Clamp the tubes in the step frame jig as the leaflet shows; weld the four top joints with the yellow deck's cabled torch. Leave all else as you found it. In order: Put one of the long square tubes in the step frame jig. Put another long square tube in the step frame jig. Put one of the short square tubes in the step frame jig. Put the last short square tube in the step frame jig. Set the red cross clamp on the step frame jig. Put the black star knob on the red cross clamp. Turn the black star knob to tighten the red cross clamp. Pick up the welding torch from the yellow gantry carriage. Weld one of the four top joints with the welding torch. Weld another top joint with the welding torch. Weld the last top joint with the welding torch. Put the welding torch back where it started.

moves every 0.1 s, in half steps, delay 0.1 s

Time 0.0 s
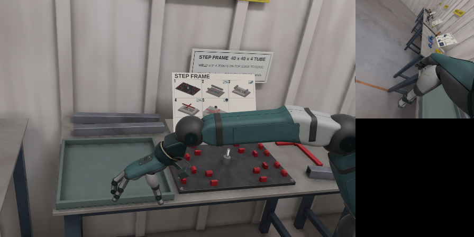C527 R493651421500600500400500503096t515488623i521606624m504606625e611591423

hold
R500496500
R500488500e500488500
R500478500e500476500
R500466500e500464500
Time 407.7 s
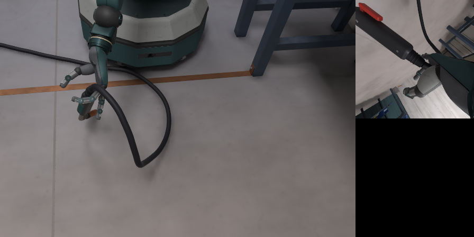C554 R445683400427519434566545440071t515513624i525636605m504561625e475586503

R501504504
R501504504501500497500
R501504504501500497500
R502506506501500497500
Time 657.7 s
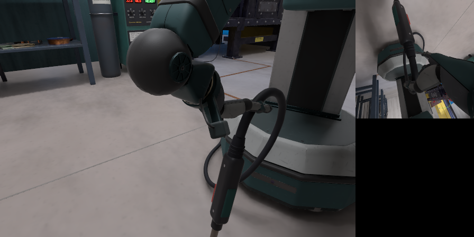C527 R540541338596510526475574563054t522527625i527644597m505548614e549461360

hold
hold
hold
hold
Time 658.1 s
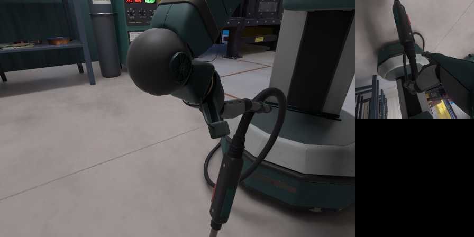C527 R540541338596510526475574563054t522527625i527644597m505548614e549461360

hold
hold
hold
hold
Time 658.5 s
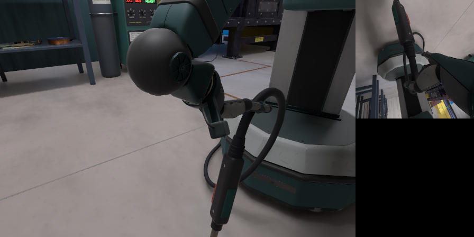C527 R540541338596510526475574563054t522527625i527644597m505548614e549461360

hold
hold
hold
hold
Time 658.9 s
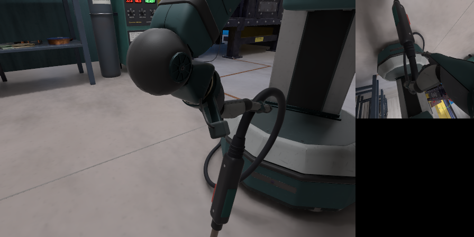C527 R540541338596510526475574563054t522527625i527644597m505548614e549461360

hold
hold
hold
hold
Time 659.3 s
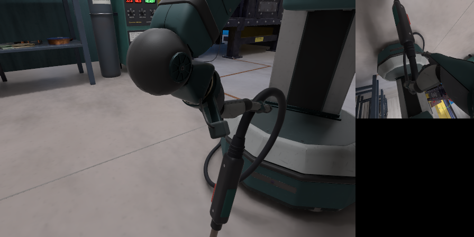C527 R540541338596510526475574563054t522527625i527644597m505548614e549461360

hold
hold
hold
Ri499494507
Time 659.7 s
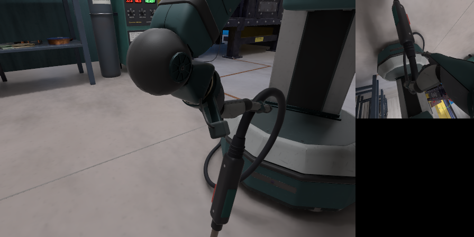C527 R540541338596510526475574563054t522527625i527643597m505548614e549461360

Ri498496505
Ri497496505
Ri497488510
Ri500488510
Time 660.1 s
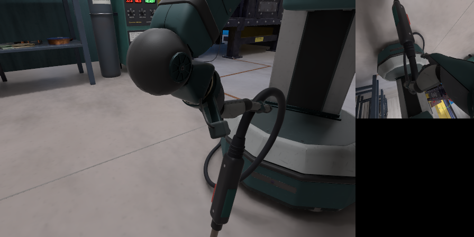C527 R540541338596510526475574563049t522527625i524632608m505548614e549461360

Ri503487510
Ri504486508
Ri503486508
Ri500485507
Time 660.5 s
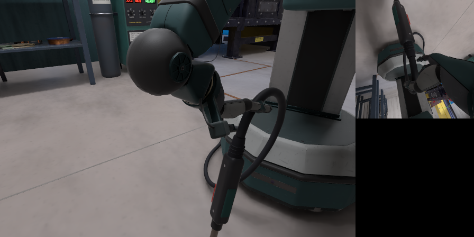C527 R540541338596510526475574563040t522527625i528617618m505547614e549461360

Ri499485506
Ri498485505
Ri498485504
Ri498485503
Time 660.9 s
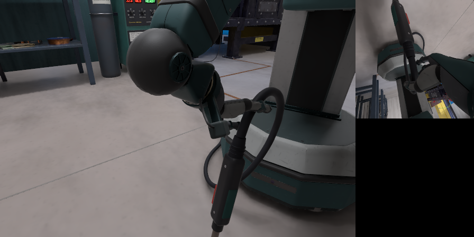C527 R540541338596510526475573563030t522527625i526598625m505547614e549461360

Ri499484502
Ri499484501
Ri499485500
R500498500i498485499
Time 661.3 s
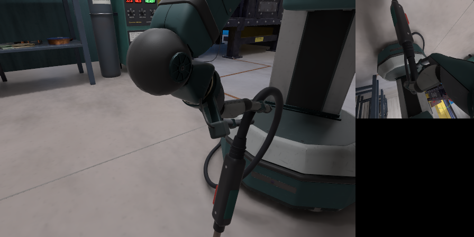C527 R540541338596510526475573563021t522527625i524578627m505547614e549461360

R498508500500502502500i498485498
R496518503503504504500i498485497
R497522505503504504500i499485496
R497520507505506505500i499486495
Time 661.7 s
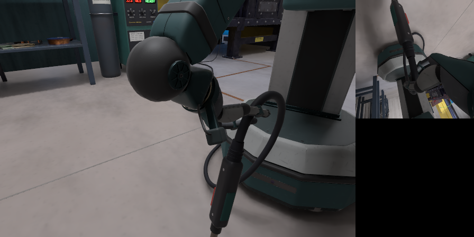C527 R539545338596511524475572565011t522526625i522558624m505547613e550465360

R498516511507508507500i499486494
R499510515509510506500i499488493
R497506517511512506500i499491494
R497508517511512506500t499503499
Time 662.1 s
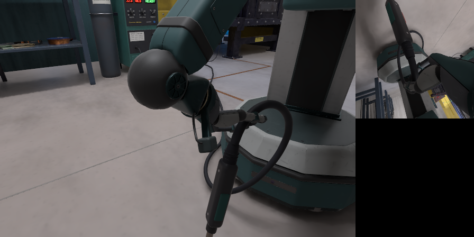C527 R539547341597514518477566571005t521524626i521542616m505547614e549466362

R497508517511512506500
R497508517511512506500
R497508517511512506500
R497508517511510506500
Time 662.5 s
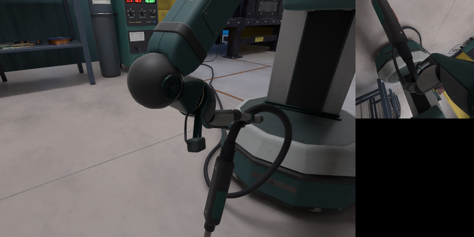C527 R538549344598518511480558579007t519521625i520540614m505546614e547465363

R497508515511510504500
R496508513511508502500
R498506511509506502500
R500506508504504501500
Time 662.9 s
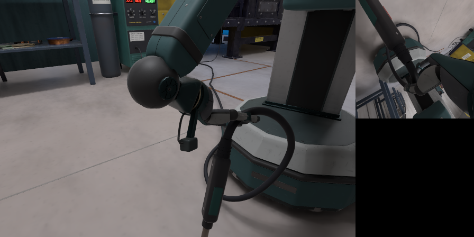C527 R538550347598520507483553583008t517520625i520540614m505546614e546465365

R499504504
hold
hold
hold
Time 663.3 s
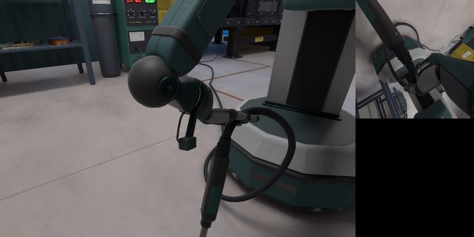C527 R538550347598520507483553583008t517520625i520540614m505546614e546464365

hold
hold
hold
hold
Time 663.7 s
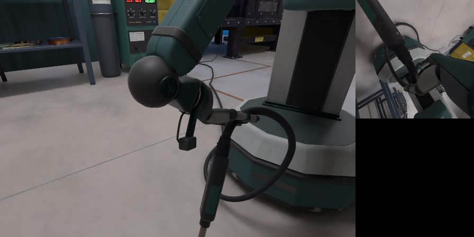C527 R538550347598520507483553583008t517520625i520540614m505546614e546464365

hold
hold
hold
hold
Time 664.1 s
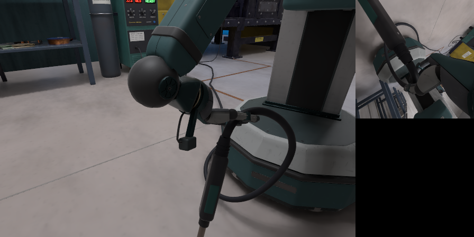C527 R538550347598520507483553583008t517520625i520540614m505546614e546464365

hold
hold
hold
hold
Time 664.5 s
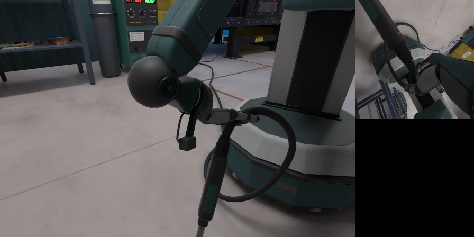C527 R538550347598520507483553583008t517520625i520540614m505546614e546464365

hold
hold
hold
hold
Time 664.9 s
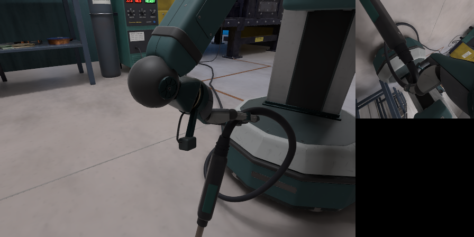C527 R538550347598520507483553583008t517520625i520540614m505546614e546464365

hold
hold
hold
hold
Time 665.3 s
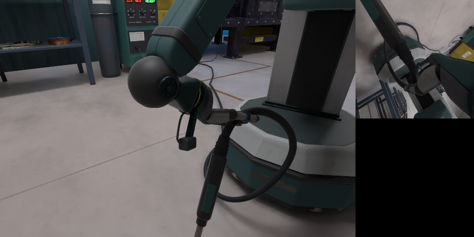C527 R538550347598520507483553583008t517520625i520540614m505546614e546464365

hold
Rm500504505
Rm500513508
hold
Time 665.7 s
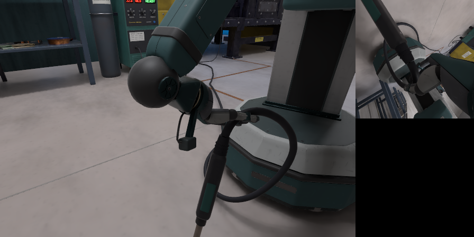C527 R538550347598520507483553583007t519524625i520540614m505551618e546464365

R498504502m500512505
R498500500502500500500m499512504
Rm499512503
Rm499511502
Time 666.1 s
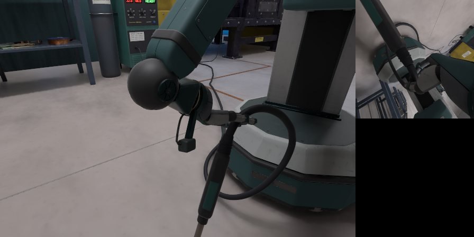C527 R538551347598520507484552584014t520526625i521541615m504569625e546465365

Rm500511501
hold
Rm500504500
hold
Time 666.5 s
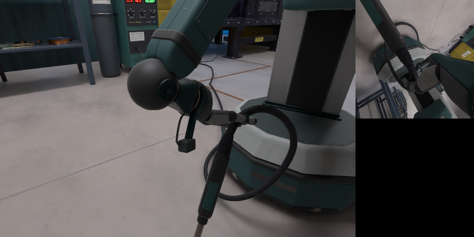C527 R538551347598519507484552584018t520527625i521541615m504578625e546465365

hold
R498498500500500500500
hold
hold
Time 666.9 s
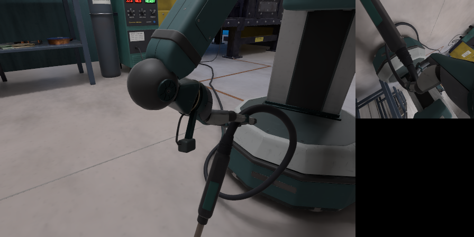C527 R538550347598519507484552584017t520527625i521542615m504578625e546465365

hold
hold
R500502500
R500506502
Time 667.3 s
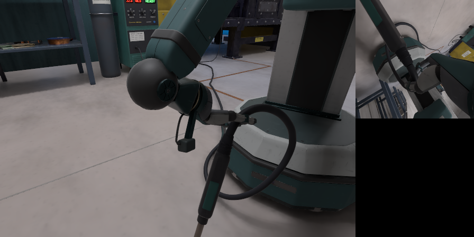C527 R538551347598519507484552584017t520527625i521541615m504578625e546466365

R500510502
R500512500
R500512500
R500512500
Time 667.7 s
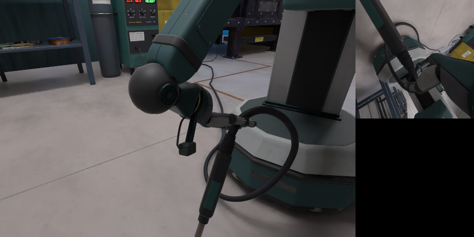C527 R538553347598519507484552584018t520527625i521541615m504578625e546468365

R500512502502502502500
R500512502
R498512500
R498512500
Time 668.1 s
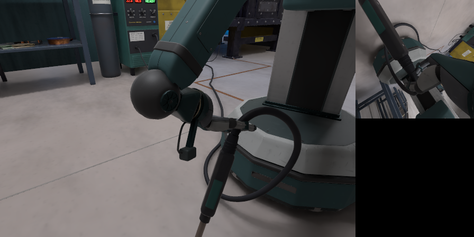C527 R539555347598520506484551584018t520527625i521541615m504578625e547471366

R500512500
R500512502
R500512502
R500512500i499497498
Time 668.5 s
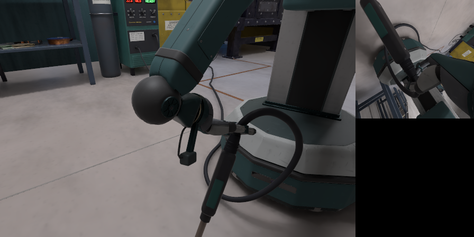C527 R539557347598520506484551584018t519526625i521541615m504578625e547474366

R500514500i499496497
R500514502i499496496
R498514502500502502500
R498498500500500500500
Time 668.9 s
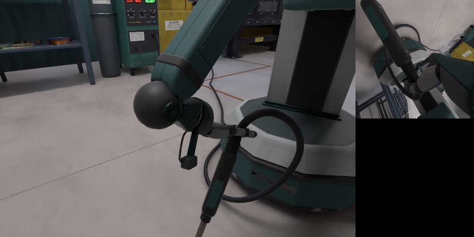C527 R539560348598521506484551585019t519524625i520539613m504578625e548476367

Ri500499499
Ri500499500
Ri500499501
Ri500499501
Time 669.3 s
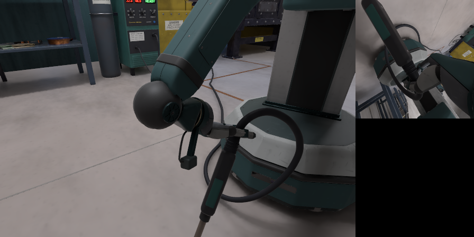C527 R539559348598520506484551584017t521527625i520540614m504578625e548475366

hold
Ri500499499
R496498501500502502500i500499498
R493500504i500499497
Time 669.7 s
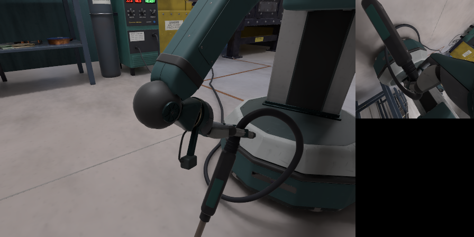C527 R539559348598521506484551585017t521527625i520540614m504578625e548475366

R489500506498504500500
R489502508498504500500i500498497
R489502508498504502500i499497498
R489502506498504502500i499496498
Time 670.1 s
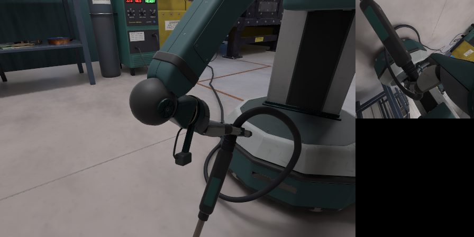C527 R537559349598522504485551584017t520527625i520540613m504578625e546474368

R487500507498504502500i500496500
R489502506500504502500
R489502506500504502500i500497500
R489502506500504502500i500498499
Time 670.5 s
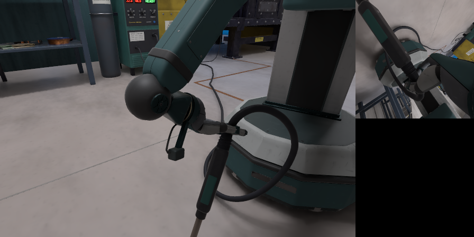C527 R535559350597523501487552585018t519526625i520539615m504578625e545474369

R487502509498504502500i500499498
R489502508i500502499
R489502508500504500500t501503500i501504500
R489502506500504502500t500504500i501503500
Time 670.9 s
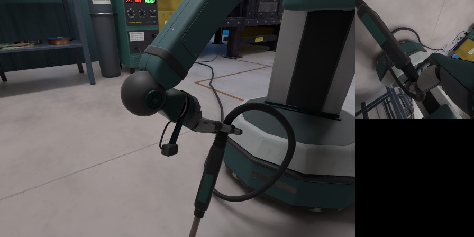C527 R533559351597524499488552585018t519527625i520541615m504578625e544474371

R491502506t500505500i500501499
Rt499506499i499497497
Rt499505499i499493496
Rt499504499i500492497
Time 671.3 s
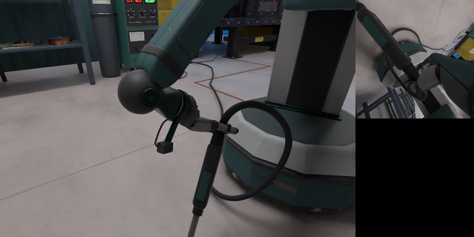C527 R531560352597525497489552585015t517530625i520542614m504578625e543474371

Rt499502499i500493499
hold
hold
hold
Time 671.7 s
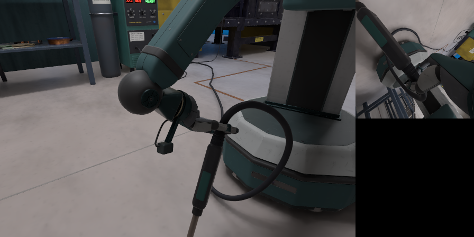C527 R532560352597525497489552585015t517529624i520540616m504578625e543474371

R500502500
R500504500
R498506500e500506500
R498508500e498508500
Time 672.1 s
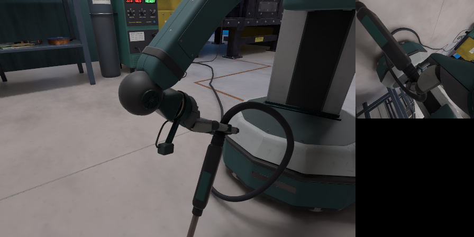C527 R532560352597525497489552585016t515528624i520539616m504578625e544475371

R498510500e500510500
R498512500t502502500i500501498e501514504
R500512500t503503500i500504500e502516500
R500510500t502504501i500506501e500514500
